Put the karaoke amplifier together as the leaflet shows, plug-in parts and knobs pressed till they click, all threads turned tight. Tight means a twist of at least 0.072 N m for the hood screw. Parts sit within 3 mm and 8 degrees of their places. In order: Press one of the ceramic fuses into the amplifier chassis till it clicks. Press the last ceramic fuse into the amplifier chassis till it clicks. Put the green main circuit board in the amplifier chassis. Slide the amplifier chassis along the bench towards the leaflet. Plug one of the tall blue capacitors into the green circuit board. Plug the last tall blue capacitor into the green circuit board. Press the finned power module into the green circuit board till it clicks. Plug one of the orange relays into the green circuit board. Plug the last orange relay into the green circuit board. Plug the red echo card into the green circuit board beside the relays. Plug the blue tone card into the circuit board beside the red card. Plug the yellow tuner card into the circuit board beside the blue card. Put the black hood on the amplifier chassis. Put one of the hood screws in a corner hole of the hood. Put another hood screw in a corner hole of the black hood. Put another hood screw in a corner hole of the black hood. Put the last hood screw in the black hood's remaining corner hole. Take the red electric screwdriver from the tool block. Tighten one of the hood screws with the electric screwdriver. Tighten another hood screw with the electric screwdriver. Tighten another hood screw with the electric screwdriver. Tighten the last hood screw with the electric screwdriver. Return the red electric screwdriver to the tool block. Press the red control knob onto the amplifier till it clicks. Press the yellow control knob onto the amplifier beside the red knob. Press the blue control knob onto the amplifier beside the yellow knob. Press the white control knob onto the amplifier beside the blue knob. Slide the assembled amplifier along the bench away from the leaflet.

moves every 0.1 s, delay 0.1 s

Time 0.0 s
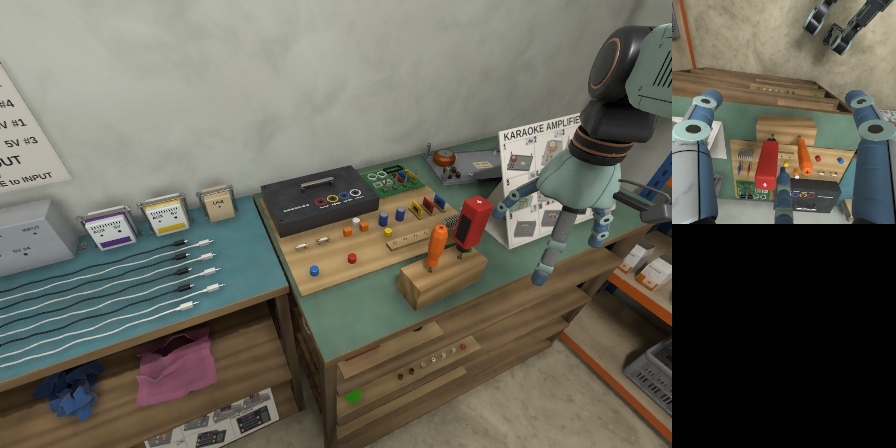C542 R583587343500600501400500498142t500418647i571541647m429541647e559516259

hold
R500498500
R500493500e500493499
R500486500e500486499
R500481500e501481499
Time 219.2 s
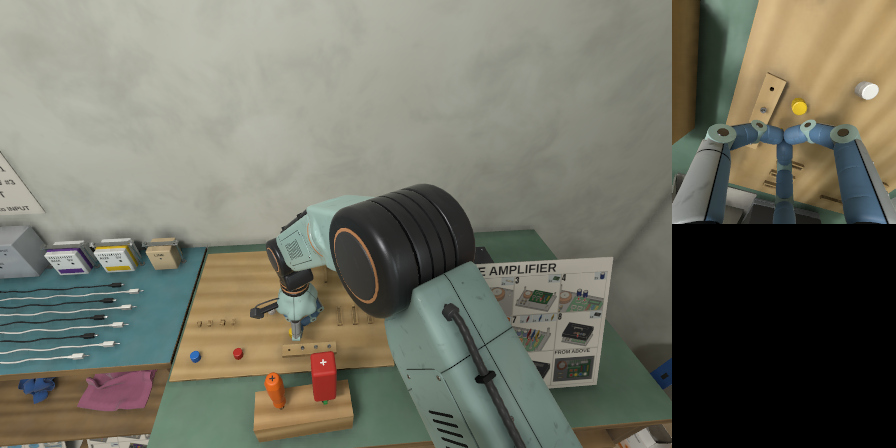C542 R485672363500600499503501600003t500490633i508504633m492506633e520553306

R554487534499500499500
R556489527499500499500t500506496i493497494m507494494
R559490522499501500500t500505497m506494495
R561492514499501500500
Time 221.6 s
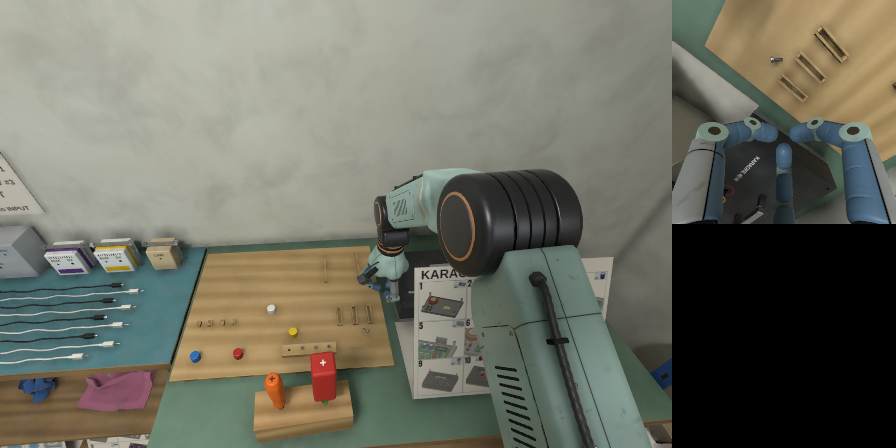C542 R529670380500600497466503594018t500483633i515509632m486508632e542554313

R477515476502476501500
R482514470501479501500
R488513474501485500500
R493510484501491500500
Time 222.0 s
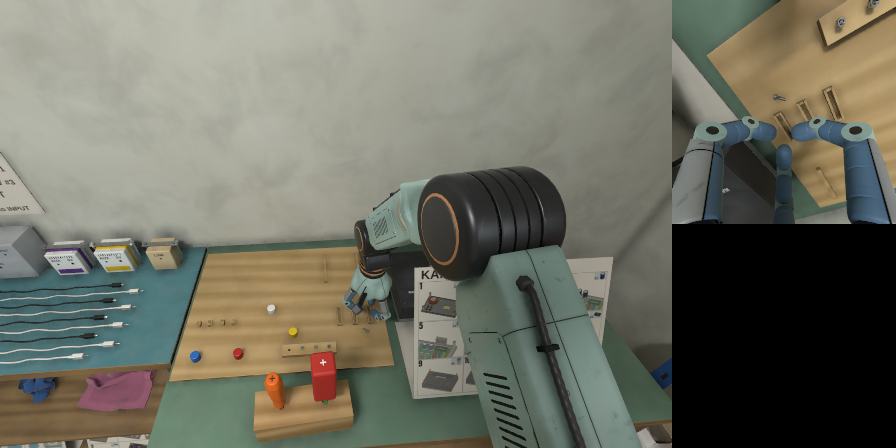C541 R521676369500600500439500579019t500482632i516509632m485509632e538551311

R497506492500495500500
hold
hold
hold
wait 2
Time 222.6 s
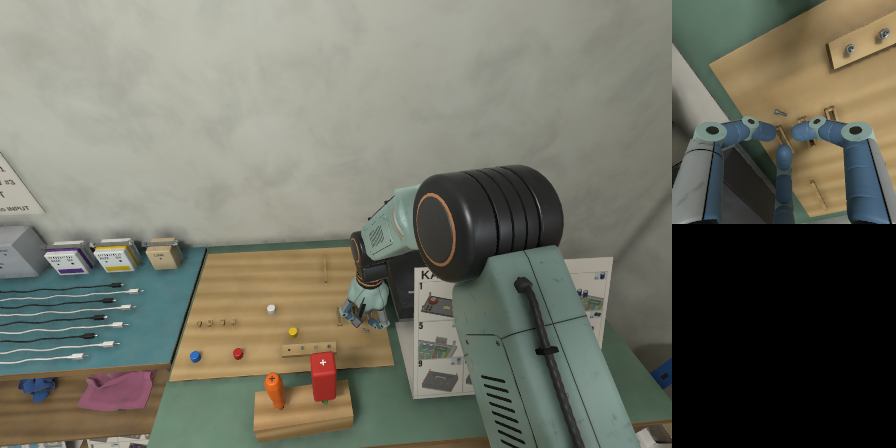C542 R520678367500600500435500576019t500482632i516509632m485509632e537551310

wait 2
R501503499500493501500
R501505497500485501500
R502507495500478500500
R502508494500474500500
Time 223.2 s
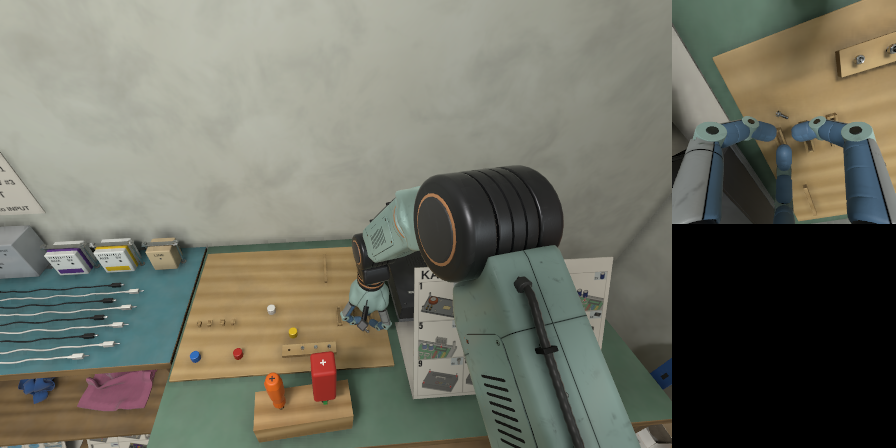C542 R521680366500600500421500562019t500482632i516509632m485509632e537551311

R502509495500473500500
R502509495500476500500
R501510496500484500500
R500511498500492500500
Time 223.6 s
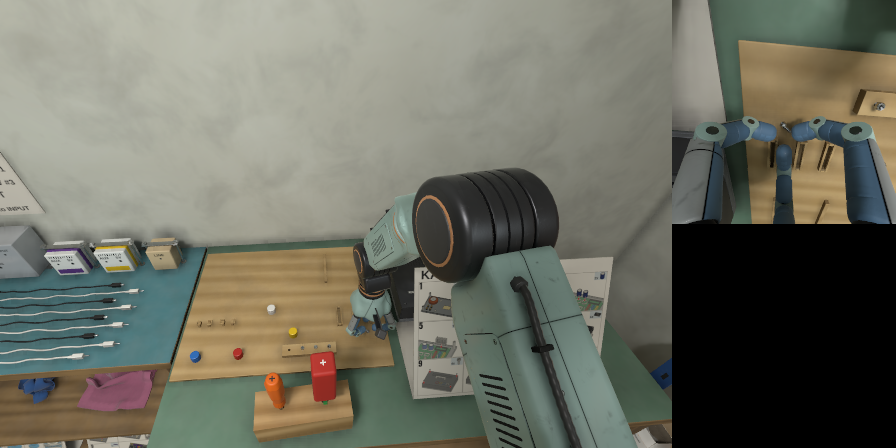C542 R522684364500600500405500532019t500482632i516509632m485509632e537553311

R500512499500496500500
R500510500t500504500i497498500m503498500
R500506501t500502499i497498499m503498499
Rt500503500i497498500m503498500
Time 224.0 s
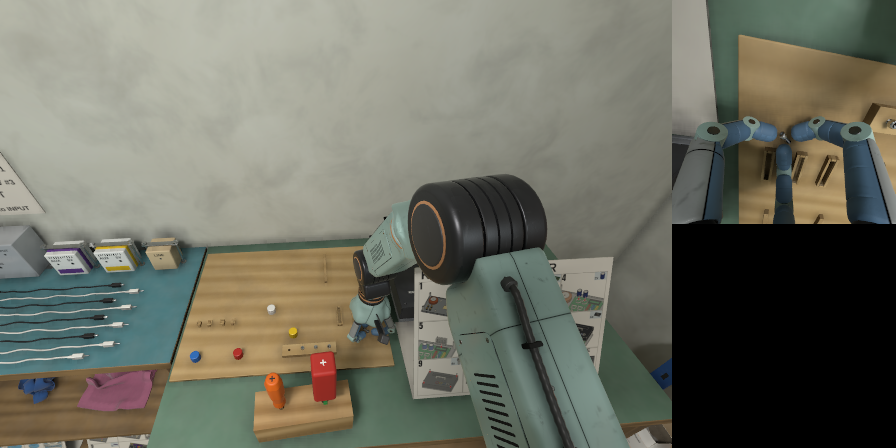C542 R521688364500600500404500528015t500484632i514508632m487508632e537556313

Rt500502499i497499498m502499498
Rt500504498i495497497m505497497
Rt500499501i500500501m500500501
Rt500501500i498499500m502499500
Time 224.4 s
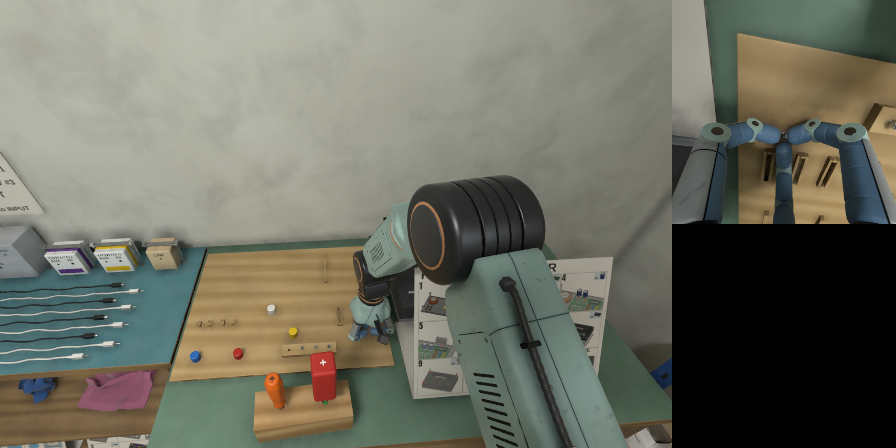C542 R521688364500600500404500528008t500487631i510506631m490506630e537556313

Rt500499501i502501502m498501502
R500500499t500500501m498501502
R500500496
R499501493m497502502
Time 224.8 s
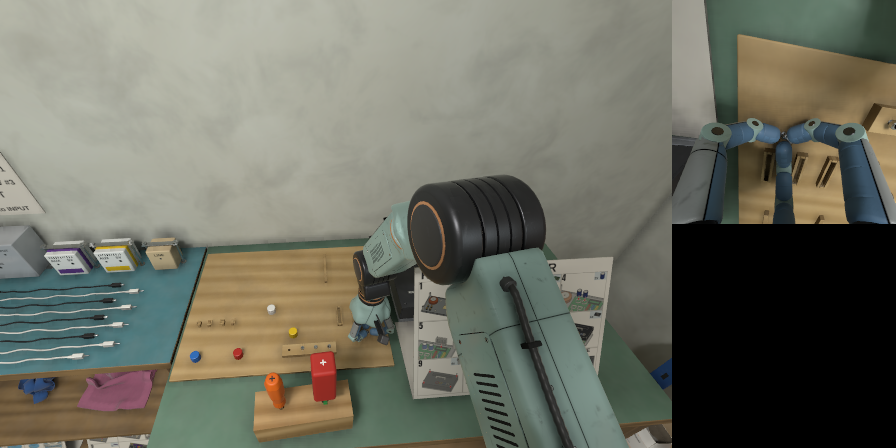C542 R521688363500600500404500528011t500486633i512507632m489506632e537555313

R498501492
R498500493m499500500
R498499493
R498499493t500496500i504502501m497502500
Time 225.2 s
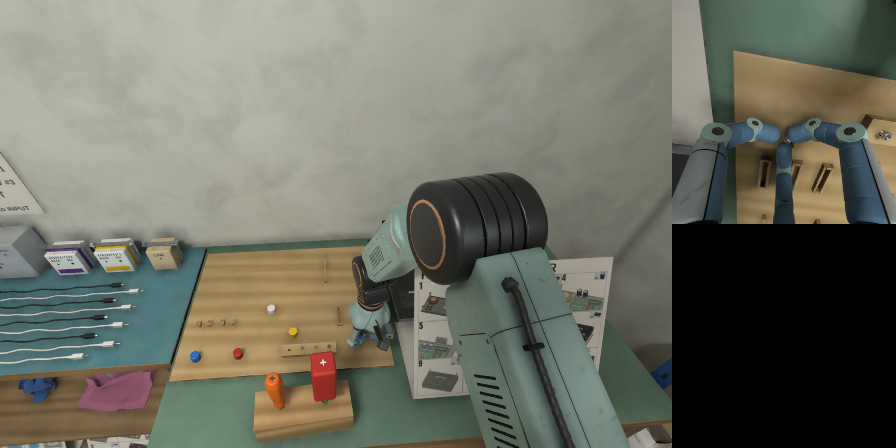C542 R521688359500600500404500528012t500486633i512507632m487507633e536554312

Ri504502500
R499500499
hold
hold
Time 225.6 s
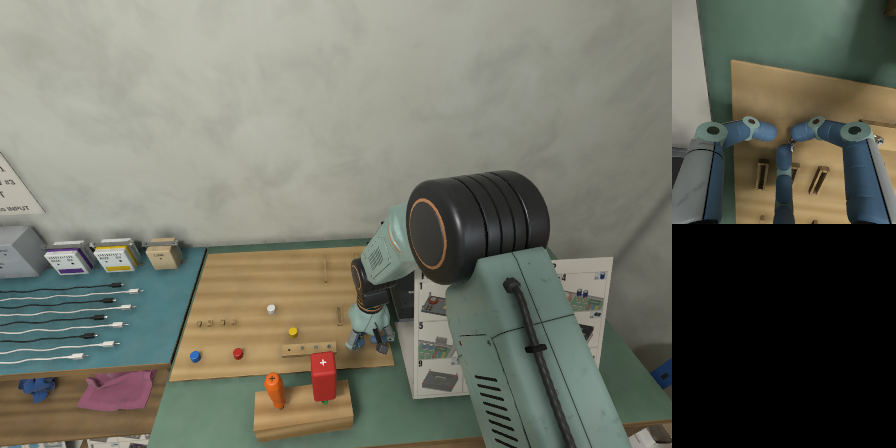C542 R520688358500600500404500528020t500482633i515509632m484509633e536553311

hold
R500499500
R500492500
R500485500500501500500
R501486500500506500500
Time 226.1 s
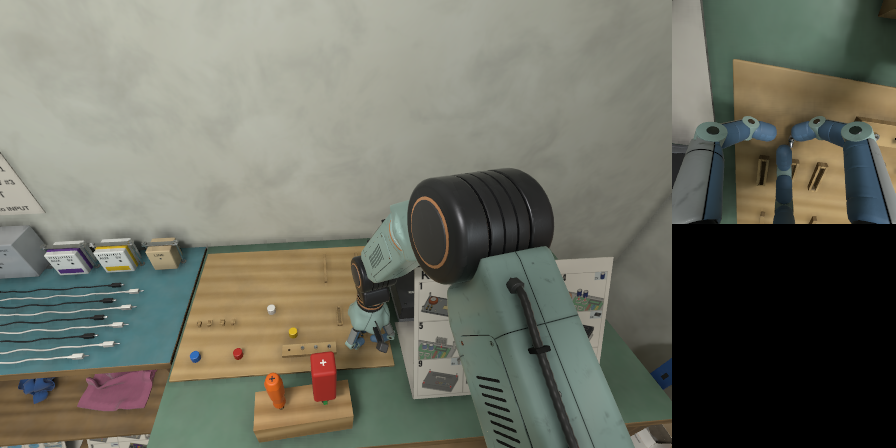C542 R520685358500600500404500529020t500482633i516509632m484509633e536551310

R501490501500513500500
R500493503500521500500
R500492505500527500500
R501491504500529500500
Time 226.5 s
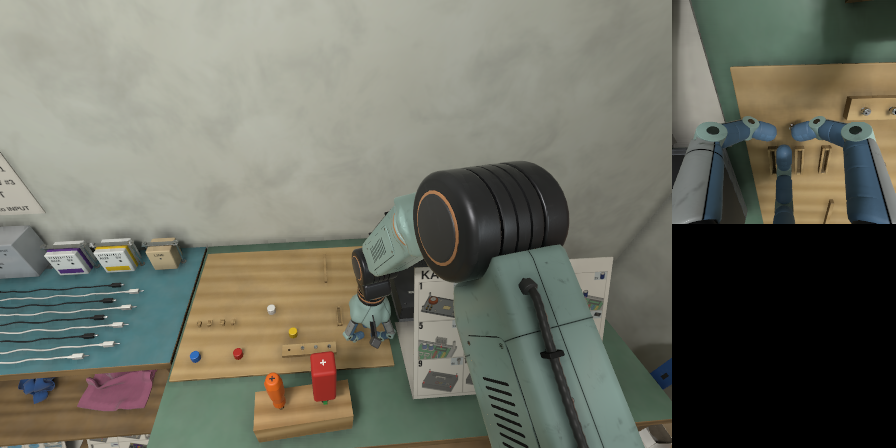C542 R521681359500600500417500556020t500482633i516509632m484509633e537549309

R501492504500528500500
R501494504500523500500
R501496503499517500500
R500498501499509500500
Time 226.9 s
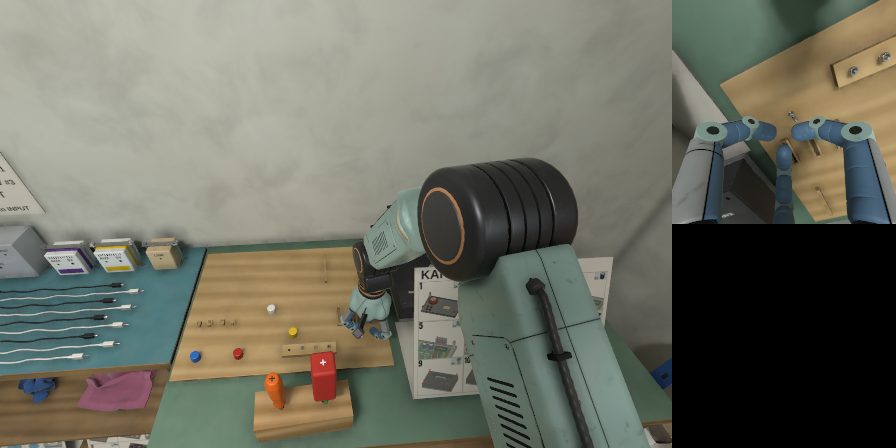C542 R521678361500600500441500581020t500482633i516509632m484509633e537548308

R500500500500503500500
R500500500
hold
R500500500500501500500
R498504499500507499500
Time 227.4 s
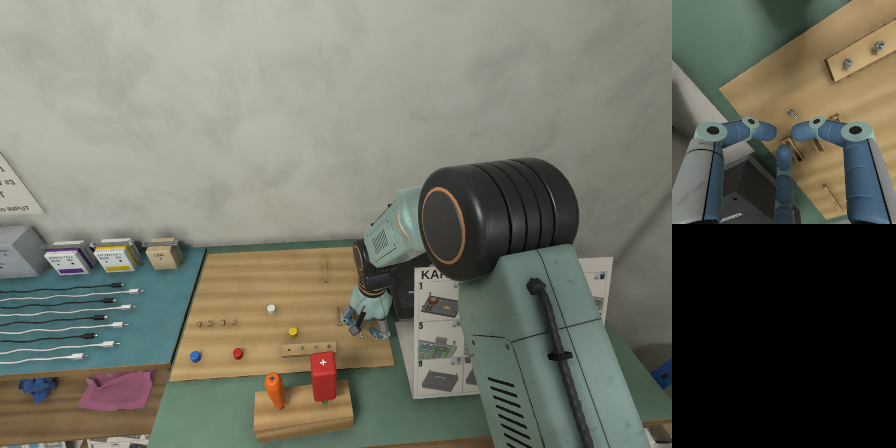C542 R521678361500600500444500583020t500482633i516509632m484509633e537548308

R495508498500515499500
R493511498500521500500
R493513498500523500500
R495514498500518500500
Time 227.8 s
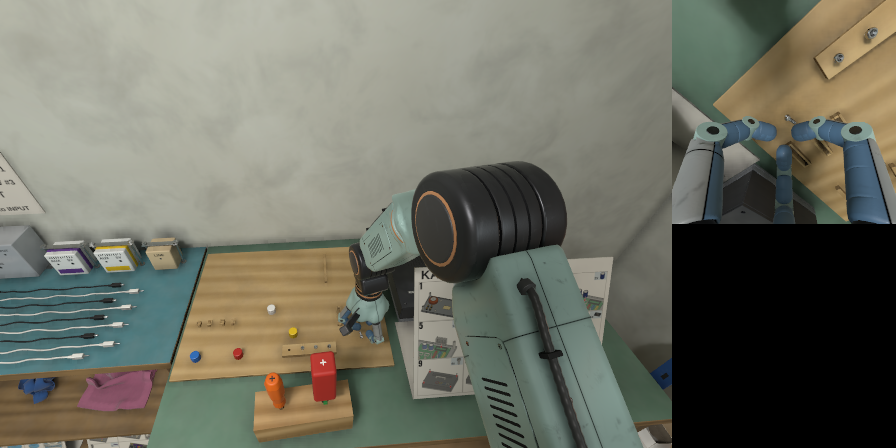C542 R519681360500600500466500594020t500482633i516509632m484509633e535551310

R497514498500511500500
R499512500501505500500
R500511500t500506499i496498500m505497499
R500507500
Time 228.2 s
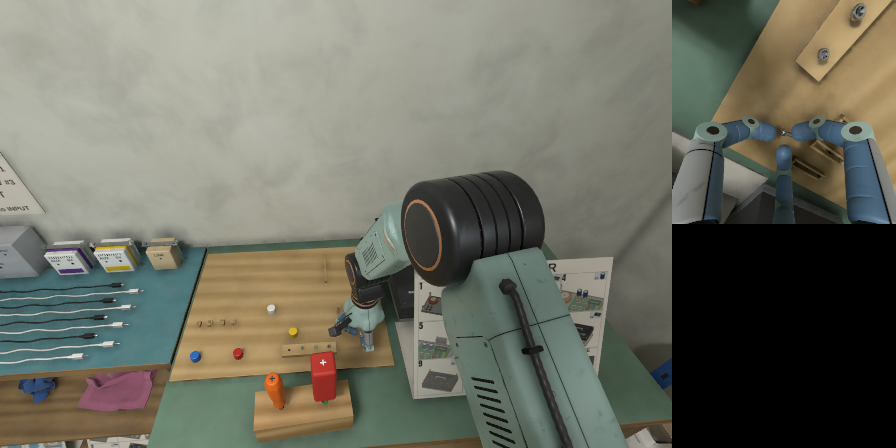C542 R518687360500600500480500598020t500482633i516509632m484509633e534554312

Rt500505500i496498500
R500500500t500504500i496498500m504497500
Rt500504500i496498500m504498500
Rt500504500i496498500m504498500
